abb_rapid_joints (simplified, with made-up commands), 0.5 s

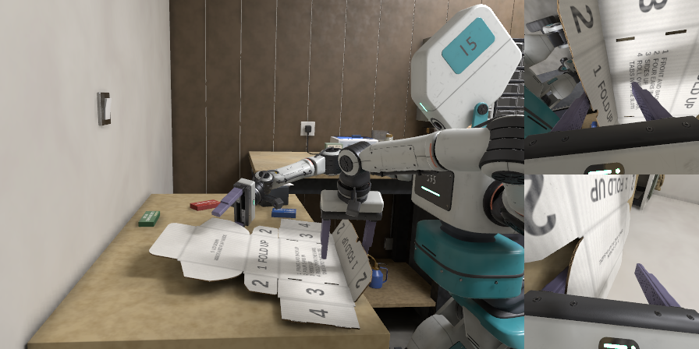R joints 90 34 -100 71 -21 24 10, 690 -28 69, 48 82 -31, 3 34 94, 100. L joints 129 43 -119 115 -51 61 -39, 388 92 50, -4 -37 -93, 100 -9 0, 83. Torso joints 195. Base. Camera 636 1008 404, -5 -98 -18, -100 5 2
T_ROB_R: MoveAbsJ [90.2,34.4,-99.8,71.2,-21.3,24.5,10.5], v10, fine, tool0;
T_ROB_R: g_MoveTo 99.7;
T_ROB_L: MoveAbsJ [129.0,43.1,-119.3,114.6,-51.1,60.8,-38.6], v10, fine, tool0;
T_ROB_L: g_MoveTo 82.5;
Set_torso [194.6];
Set_base [0.0,0.0,0.0];

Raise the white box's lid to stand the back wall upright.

T_ROB_R: MoveAbsJ [90.4,34.4,-99.9,71.2,-21.3,24.4,10.6], v10, fine, tool0;
T_ROB_R: g_MoveTo 99.6;
T_ROB_L: MoveAbsJ [129.0,43.3,-119.3,114.7,-51.2,60.9,-38.6], v10, fine, tool0;
T_ROB_L: g_MoveTo 128.0;
Set_base [0.1,0.0,0.0];
